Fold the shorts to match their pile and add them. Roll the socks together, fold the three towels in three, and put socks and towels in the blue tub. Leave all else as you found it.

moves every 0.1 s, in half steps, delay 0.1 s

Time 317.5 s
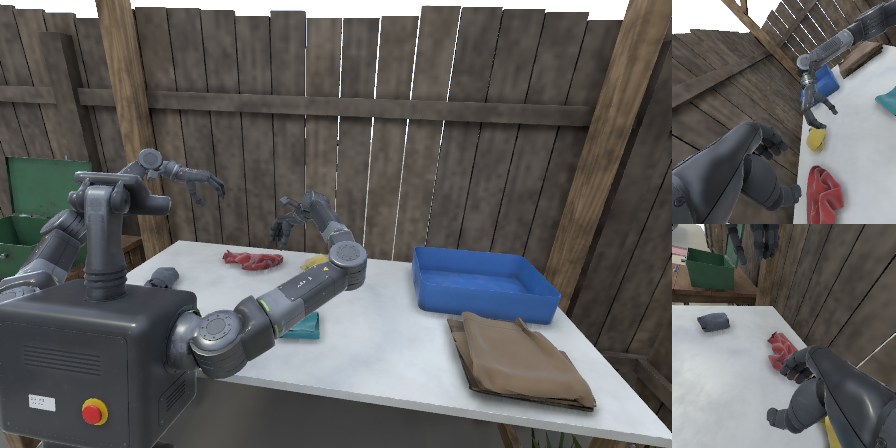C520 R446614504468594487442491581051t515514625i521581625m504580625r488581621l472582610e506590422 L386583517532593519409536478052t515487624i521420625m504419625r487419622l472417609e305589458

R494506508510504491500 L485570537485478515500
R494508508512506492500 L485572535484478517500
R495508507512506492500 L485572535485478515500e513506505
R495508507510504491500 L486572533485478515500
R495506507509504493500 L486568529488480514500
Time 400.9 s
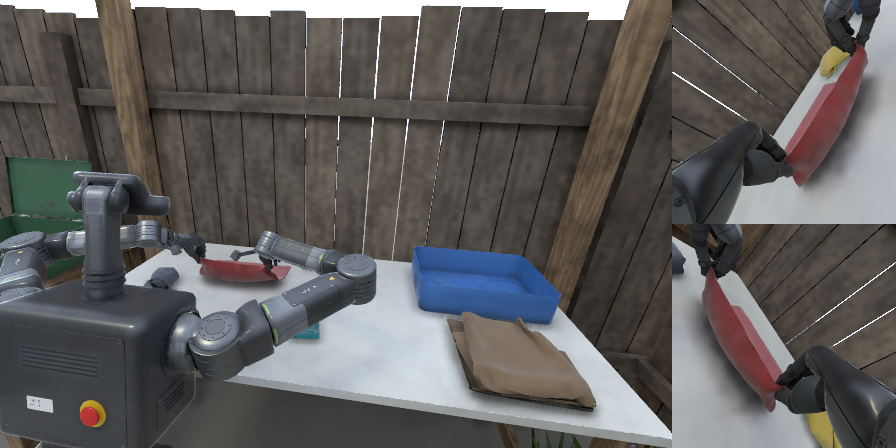C520 R438635495504595532464472589000t515542624i522552626m505550626r488547621l472549609e512596415 L374635504504595532443528423000t513458626i517445626m502447627r487453621l473452610e282603446

R494528458487500501500 L494528456487500501500
R495524461488500502500 L495524461488500502500
R496518468490500502500 L496520468490500502500
R497512475491500501500 L497514475493500501500
R497508486 L498508484496500500500
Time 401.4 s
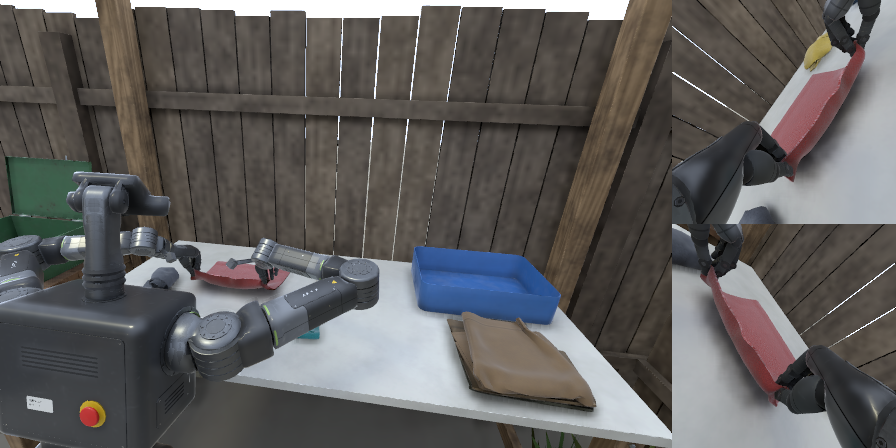C520 R437642487503597523464480591000t515542624i522552626m505550626r488547621l472549609e514597413 L373642495503597523442520421000t513458626i517445626m502447627r487453621l473452610e280604445

hold
hold
L500496500
hold
hold
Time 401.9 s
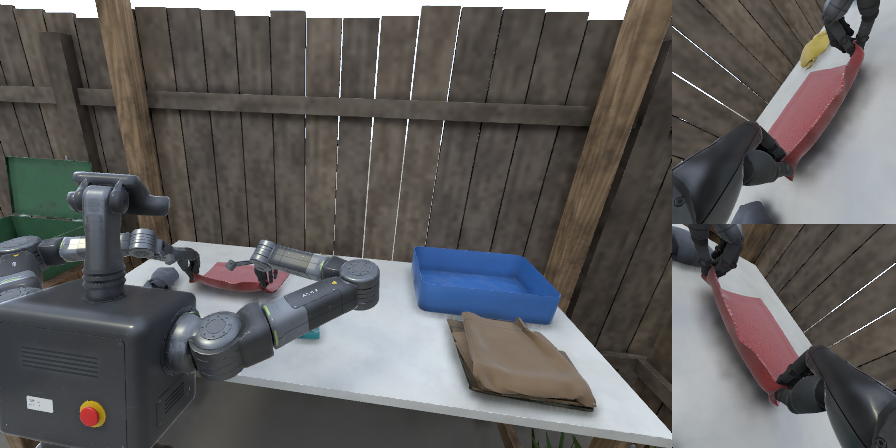C520 R437643485503598520464482592000t515542624i522552626m505550626r488547621l472549609e514597413 L373643493503598520442518420000t513458626i517445626m502447627r487453621l473452610e280604445

hold
hold
L501498498
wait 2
L500498500
hold
R502496501 L501496503498500499500
R503496508495502502500e496490505 L501496509496498500500
R508494518490504502500 L499494519491498501500
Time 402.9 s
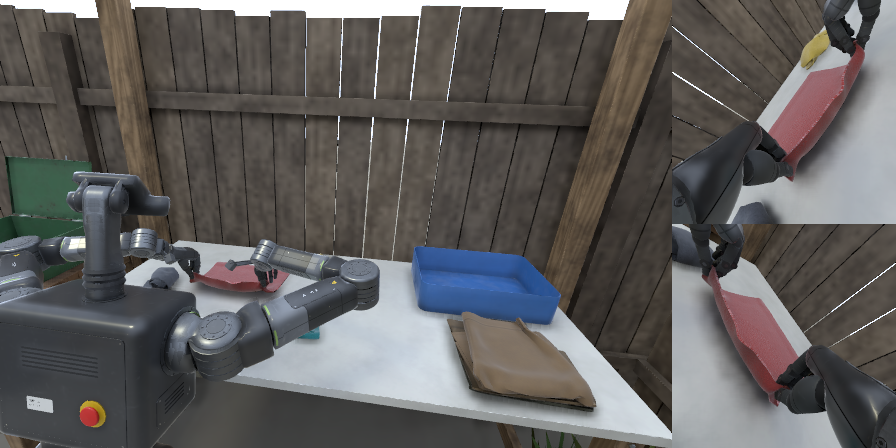C520 R437643485503598520464482592000t515542624i522552626m505550626r488547621l472549609e514597413 L373643493503598520442518420000t513458626i517445626m502447627r487453621l473452610e280604445

R509494525486504503500 L498496530487496501500e516486513
R511496531484506502500 L498494536484494502500
R511496535481506503500 L501496539481494503500
R511498535480508502500 L501496539481494503500
R511500535480508502500 L502498542482494501500
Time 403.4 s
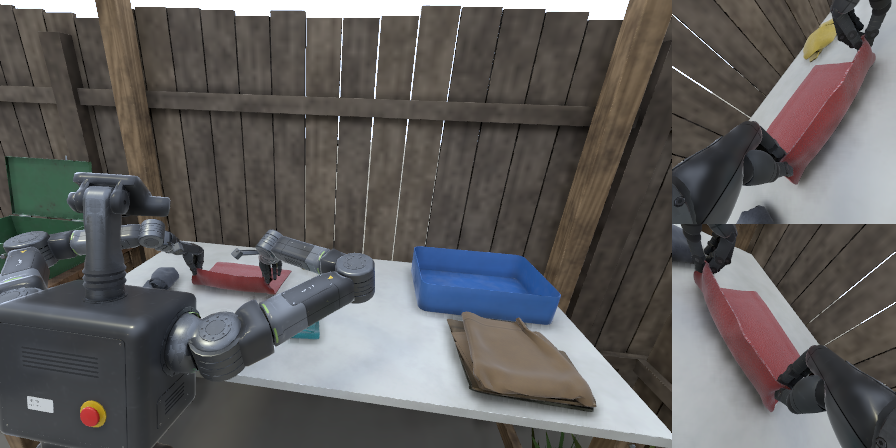C520 R440642493501600506469495595000t515542624i522551626m505550626r488547621l472549609e509594419 L373643502501600506446506416000t513458626i517445626m502447627r487453621l473452610e286601450

R509504536481510503500 L502502542482494501500
R509510536481510503500 L503510540481494503500
R507514535480510500500 L504514538481494503500
R508518534480510500500e466498536 L504516538481492503500
R506518533482510501500 L504518538481492503500
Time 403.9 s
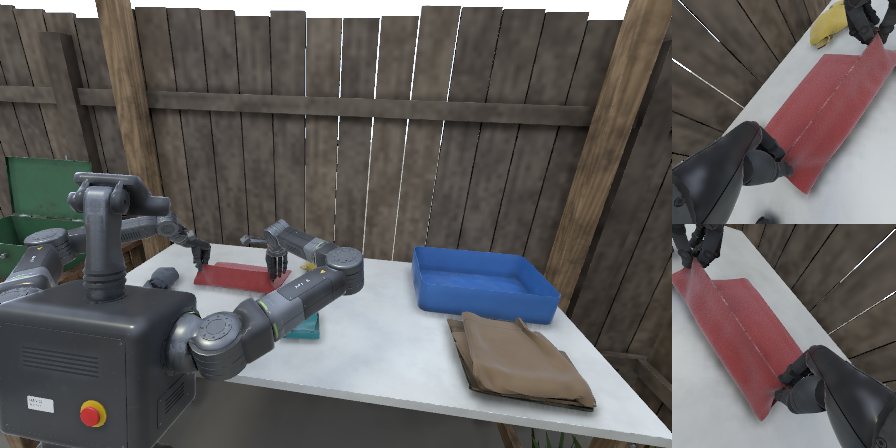C520 R442645501499599490476510597000t515542624i522551626m505550626r488547621l472549609e504595425 L373644511499600491450492414000t513458626i517445626m502447627r487453621l473452610e293602454

R507518531482508501500 L503520534481494503500
R505520530482508501500 L504520532481496503500
R502522527485506500500 L504522528483496504500e546502519
R502520520487506499500 L502522522486496503500
R503516514491504501500 L502516516490496502500
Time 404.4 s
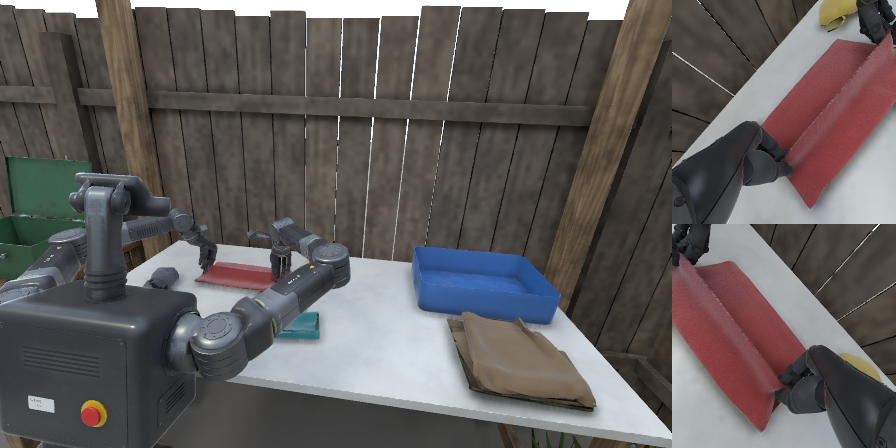C520 R443651509497596473483526595000t515542624i522551626m505550626r488547621l472549609e494596434 L374651520497596473455474415000t513458626i517445626m502447627r487453621l473452610e306603460

R501510507494502500500 L501510509495498502500
hold
R500498500 L498500499
R501498498 L499498497500500500500
hold
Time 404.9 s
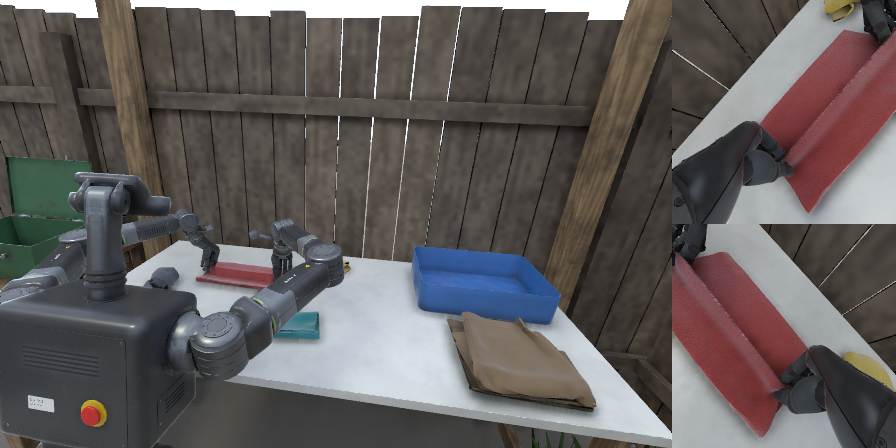C520 R443653510497595469484530594000t514542624i522551626m505550626r488547621l472549609e492597436 L374653521496595469456471415000t513458626i517445626m502447627r487453621l473452610e308604461

Rt505536481i497478490 Lt505466485i503520492l500499500
R500496496502500501500t503522489i498489495m499498497r499508502l498508502 L500496496503500499500t504480492i504510496m502502497r499492502l497492501
R500494494504500500500t501494499i499511500m499518501r499520502l497520503 L499494493504500500500t502508499i504488500m501488499r499479502l497478502
R499492493t500472500i499523500m500528499r499530501l499527501 L499494493504500500500t501522499i502479499m501474499r499471501l498472500
R499494493504500500500t501469501i500527499m501526500r500523500l502525499 L500494494504500500500t500530499i500480499m501476500r500479500l502478499
R498494495504500500500t501475500i500521499m500516499r501511498 L500494496504500500500t499525499i500484498r502491498l502488499
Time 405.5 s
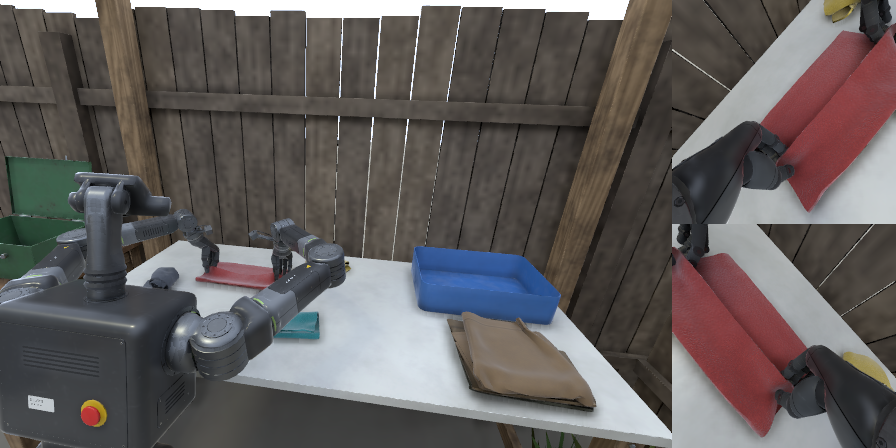C520 R443652510497596471484528595026t515528625i521567626m504571626r487571623l470571611e494597435 L374652521496596472456473415024t516469625i521430626m503430626r486429623l470428611e306604461

R502494496504500500500t500491499i500509499m500506499r501506498l502508498 L499492497504500500500t499512499i500493499m501494499r501493498l502493499
R501492498504500500500t500499500m500501500 L499492497505500498500
R501492498506500500500r500504500 L501492498505500498500m500499500l501497499
R498492499507500499500 L500492500506500500500
R499492497 L501492498506500500500
